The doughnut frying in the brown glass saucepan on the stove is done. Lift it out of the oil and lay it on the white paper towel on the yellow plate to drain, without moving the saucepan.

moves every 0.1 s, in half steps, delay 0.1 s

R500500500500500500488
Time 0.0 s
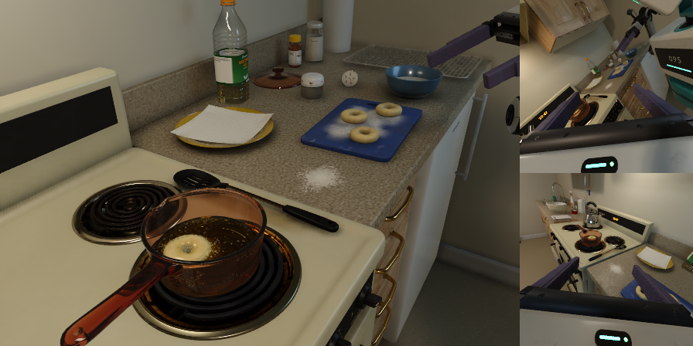C530 R580554422411536474474504596128e651597473 L568553305480514597590541512128e610612231

R484502500501502496500
R460506502502506492476
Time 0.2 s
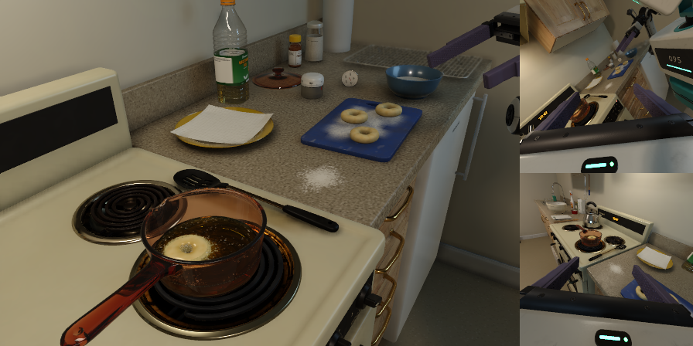C530 R580554422411536474474504596128e651597473 L568553305480514597590541512128e610612231

R434506502503510486500
R413506503504514483483
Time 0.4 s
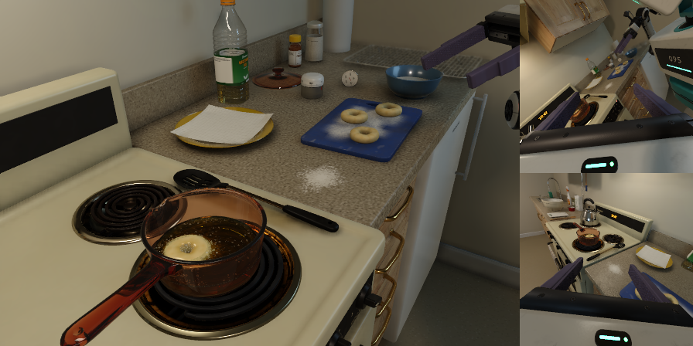C530 R574555423412541477477504597104e650593474 L568553305480514597590541512128e610612231

R403504501505518481500e409410525
R402502496505520481488e372418516
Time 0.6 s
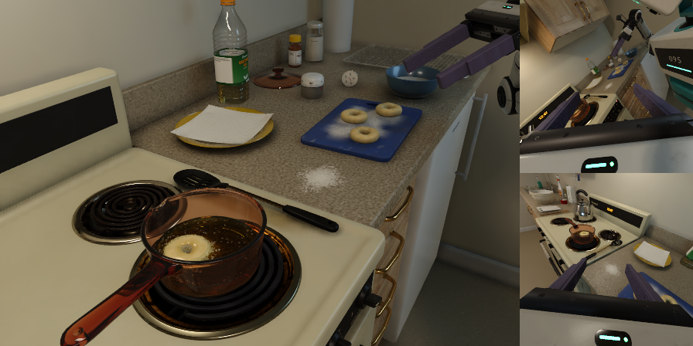C530 R564556423414548482482504598093e645585477 L568553305480514597590542512128e610612231

R401500492502520482500e354436497
R402502488502522484488e349448479
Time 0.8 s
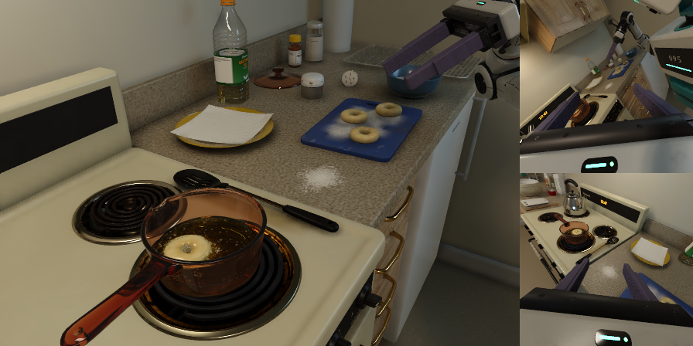C530 R553556422417554489489504599081e631575479 L568553305480514597590541512128e610612231

R405510483501526486500e351462463
R407516475502530490489
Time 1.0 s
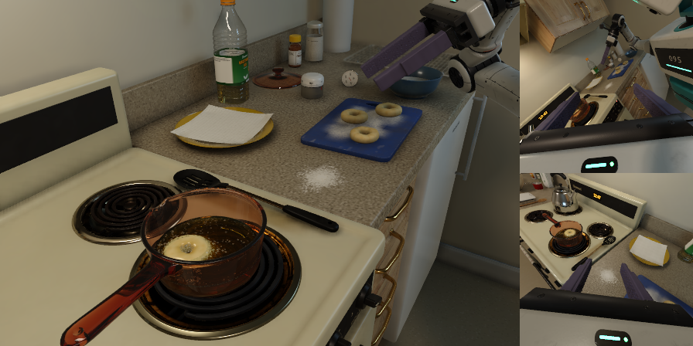C530 R543557421420560496498504600069e615570477 L568553305480514597590541512128e610612231

R414526466502530492500e387474447
R419534461501530494488e412470447
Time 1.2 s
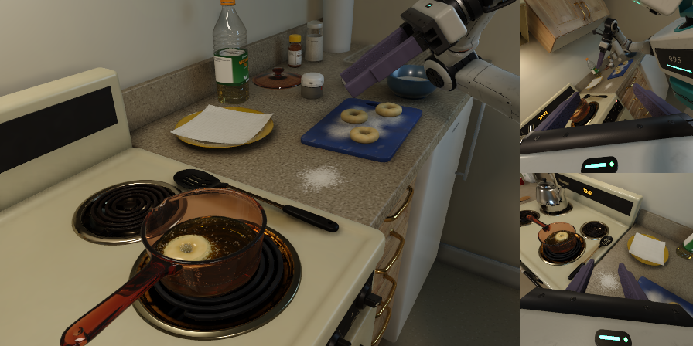C530 R533559418423563505509503600058e599566471 L568553305480514597590541512128e610612231

R428544459503532497500e430466450
R434554457502532499488e442464451
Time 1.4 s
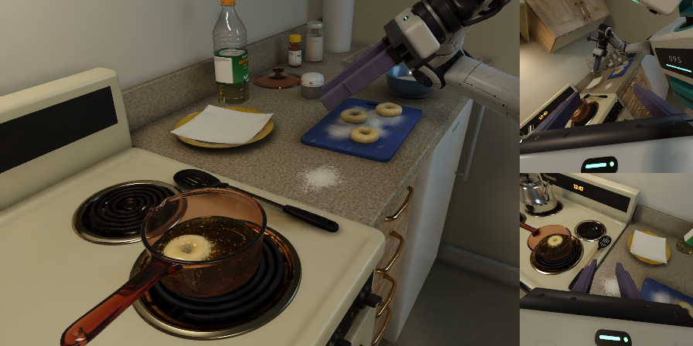C530 R524563413425565514520502598046e590563466 L568553305480514597590541512128e610612231

R441560454502530500500e450464451
R447564456501528502500e454464445
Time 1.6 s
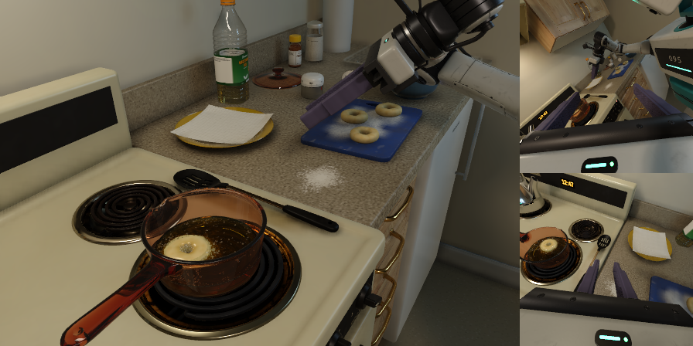C530 R519568410428566521529501596034e583559460 L568553305480514597590541512128e610612231

R454566460501526502500e460464447
R462566464501522502500e466464446
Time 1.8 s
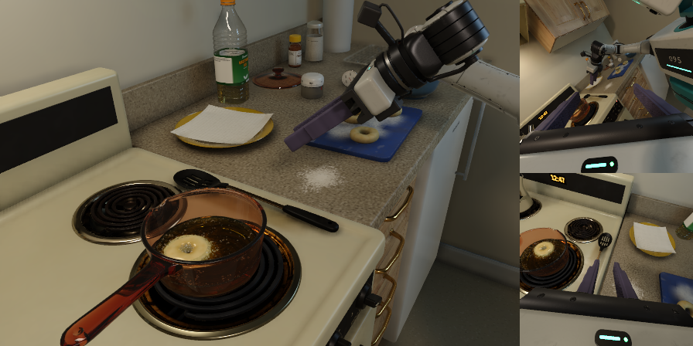C530 R512577404431565531541500591034e578556454 L568553305480514597590541512128e610612231

R470558470502518500500e473468452
R477546478500514500500e481476462
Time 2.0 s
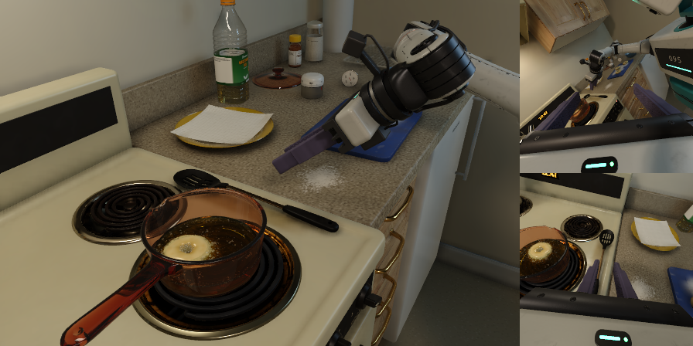C530 R508584400433565537549500587034e574552448 L568553305480514597590541512128e610612231

R487528486500508502500e489484477
R495510495
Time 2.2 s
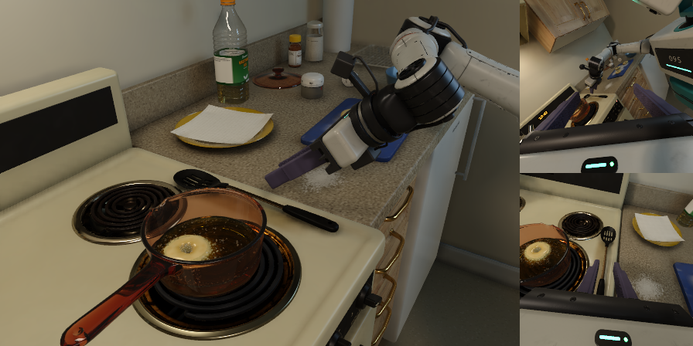C530 R506588398435565540552499585034e571549443 L568553305480514597590541512128e610612231

hold
R500500500
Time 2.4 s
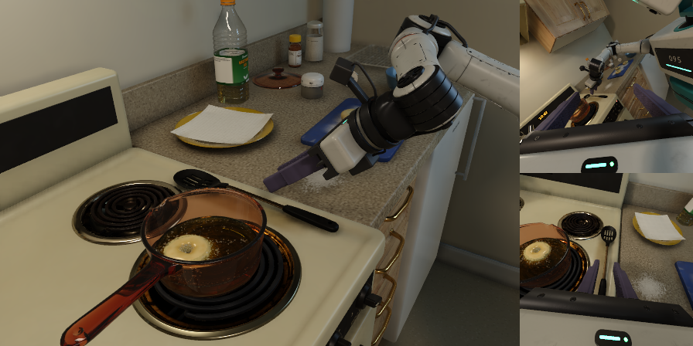C530 R505589397435564541553500585034e570548442 L568553305480514597590541512128e610612231

R500500500500500500497
R498506501
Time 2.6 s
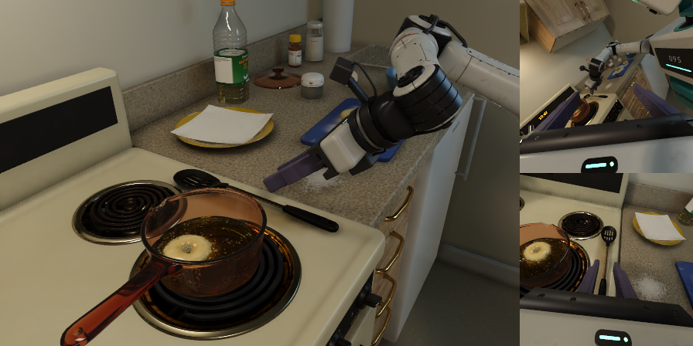C530 R505589397435564541553500585034e571548442 L568553305480514597590541512128e610612231

R495514503
R492526506500500500493
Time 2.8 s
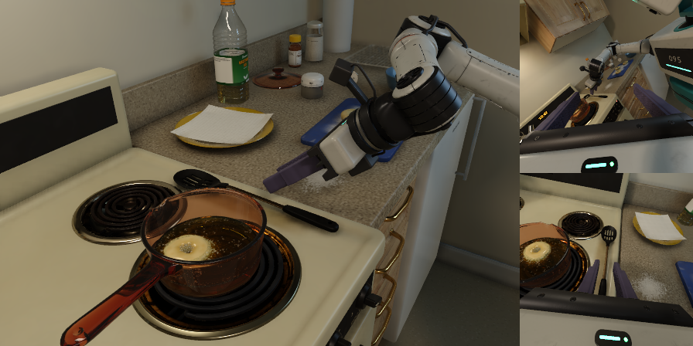C530 R505590397435564541553500585033e570548442 L568553305480514597590541512128e610612231

R490536508500500500493
R488540507
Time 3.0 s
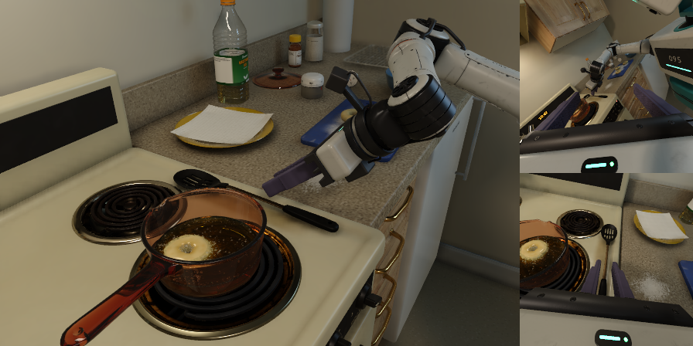C530 R504593398435564541553500585024e570550442 L568553305480514597590541512128e610612231

R490538506
R493528504
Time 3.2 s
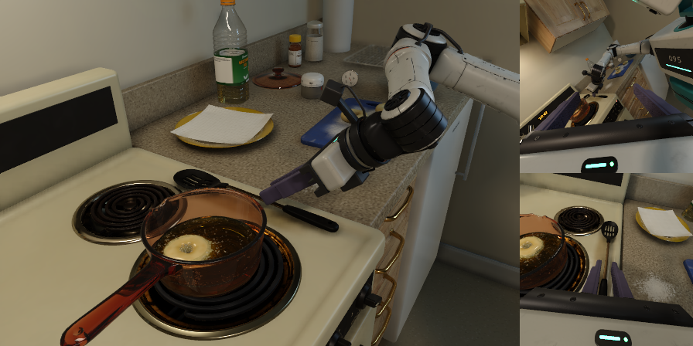C530 R503598399435564541553500585024e570552443 L568553305480514597590541512128e610612231

R495518503
R498508501
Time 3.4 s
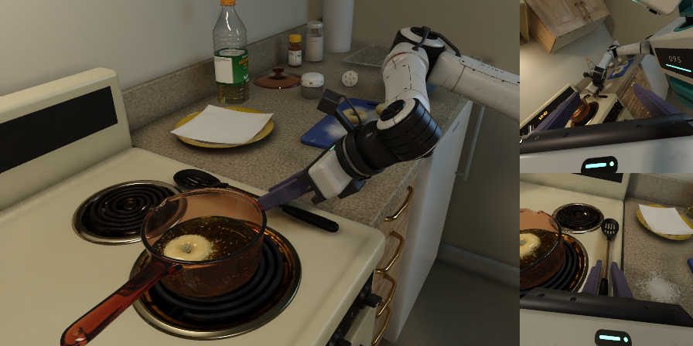C530 R502601399435564541553500585024e569553443 L568553305480514597590541512128e610612231

hold
R500500500500498500476
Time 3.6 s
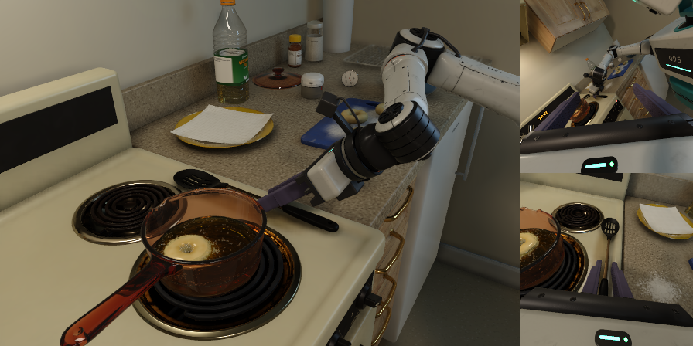C530 R502601400435564541553500585024e569554443 L568553305480514597590541512128e610612231

hold
hold
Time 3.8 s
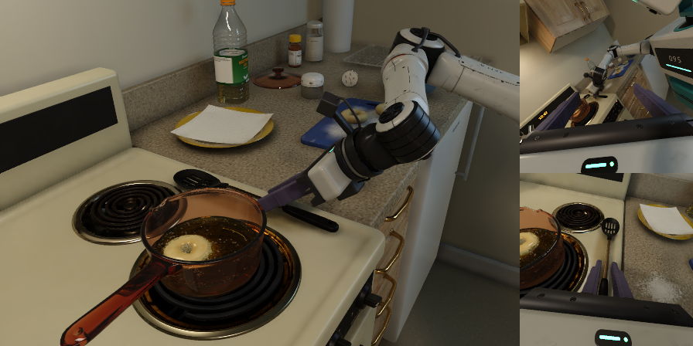C530 R502601400435564540553500585024e569554443 L568553305480514597590541512128e610612231

hold
hold
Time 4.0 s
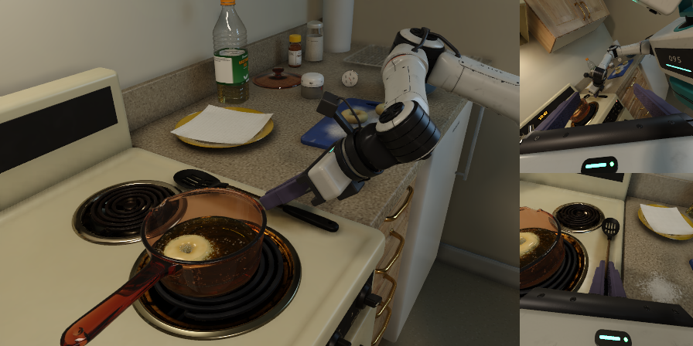C530 R502601400435564540552500585008e569554444 L568553305480514597590541512128e610612231

hold
R502492499
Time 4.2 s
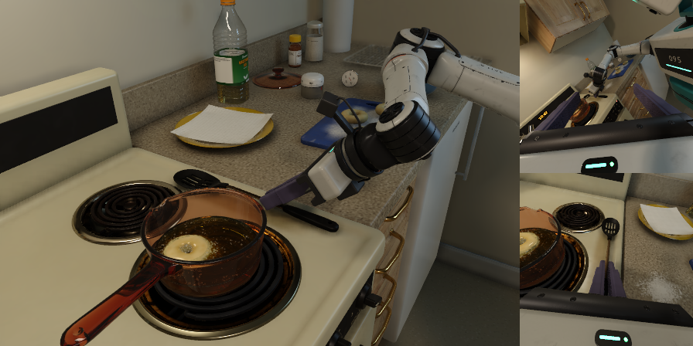C530 R502601400435564540552500585008e570554444 L568553305480514597590541512128e610612231

R505480497499500498500
R508462494499498498500
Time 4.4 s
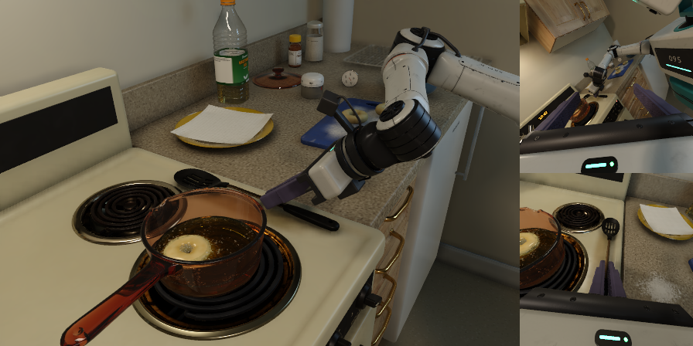C530 R502601400435564540553500585008e570554444 L568553305480514597590541512128e610612231

R511446490499496498500
R514430485499494498500e513466499
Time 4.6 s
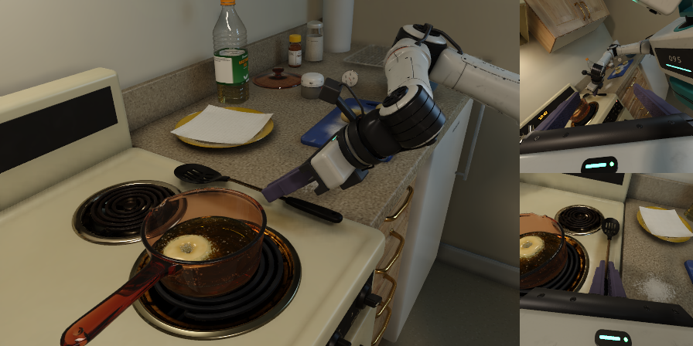C530 R503595399435565539552500586008e570552444 L568553305480514597590541512128e610612231

R519418482499492498500e515460498
R529418476497488495500
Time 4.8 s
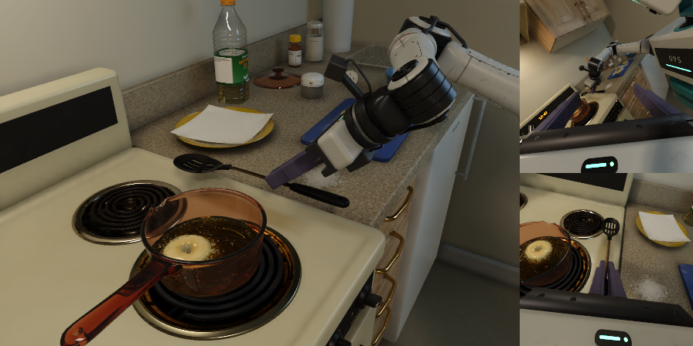C530 R505587397435566537549500587008e571549443 L568553305480514597590541512128e610612231

R536426470496484491500e521458499
R542436463495480486500e525454498
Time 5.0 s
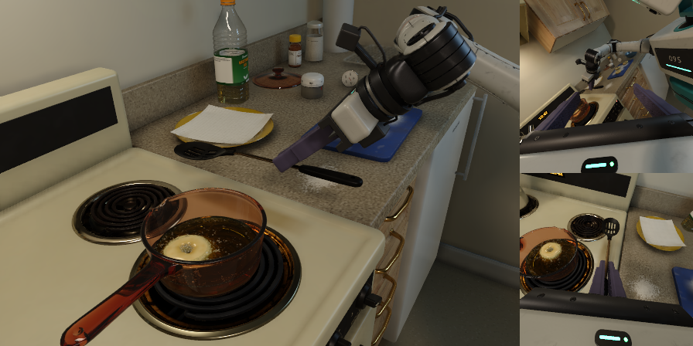C530 R508579394435569532545500589008e573545443 L568553305480514597590541512128e610612231

R548444456494478484500e521462497
R551454453494474482500e518468494
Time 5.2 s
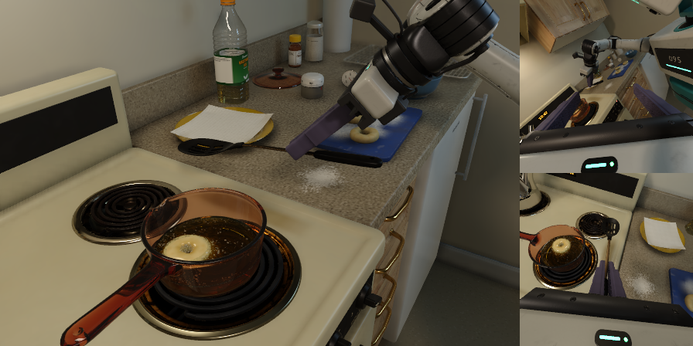C530 R513572390436573526537500593008e576540443 L568553305480514597590541512128e610612231

R552462449495472480500e520464493
R548464446495472478500e514468487
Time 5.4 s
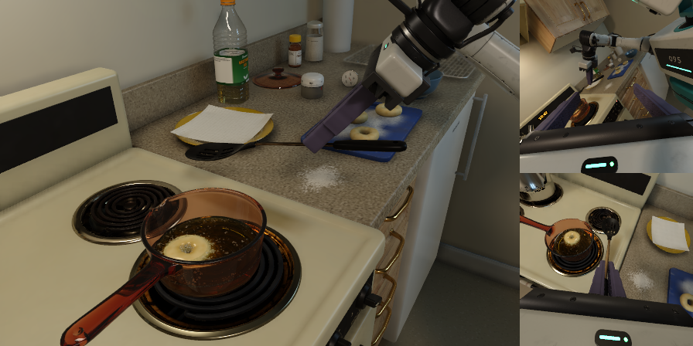C530 R517568386439576520530499595008e578536442 L568553305480514597590541512128e610612231

R545464445495472478500e504476483
R540468448497472479500e498482477
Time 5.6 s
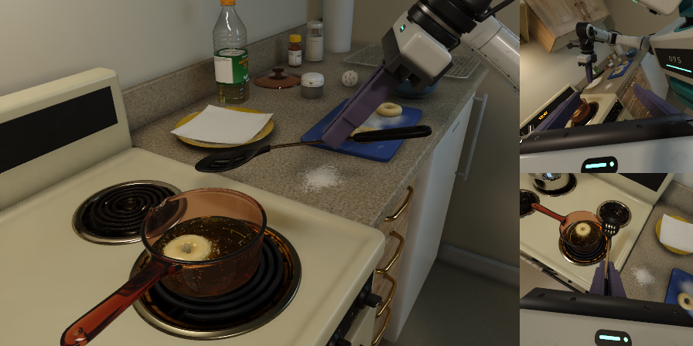C530 R524563379445583510517499599008e579532441 L568553305480514597590541512128e610612231

R535472449497472481500e502478476
R528478455498476483500e508474477
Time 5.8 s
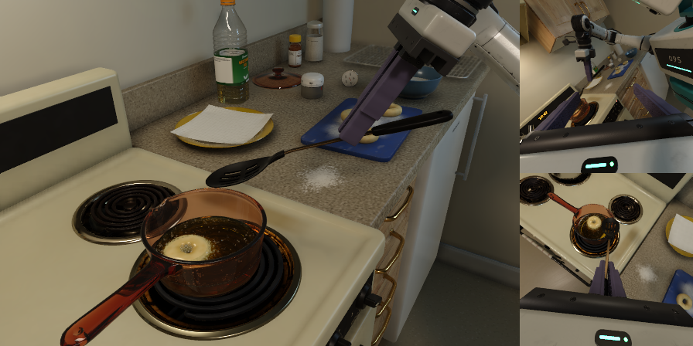C530 R529560373451587504506499600008e579530438 L568553305480514597590541512128e610612231

R519482464499482487500e504478476
R513488474500488492500
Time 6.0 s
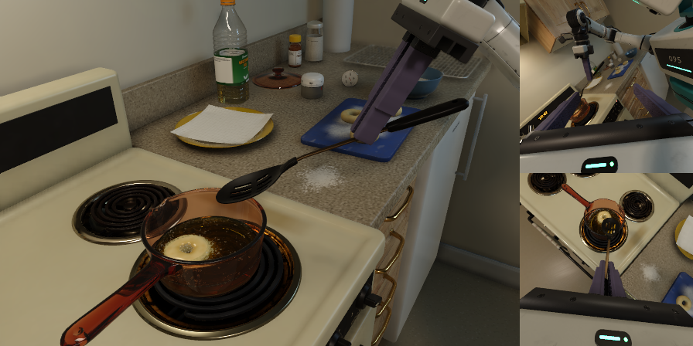C530 R531557368456590499498500600008e580527436 L568553305480514597590541512128e610612231

R508492485501492496500
R503496495500496498500
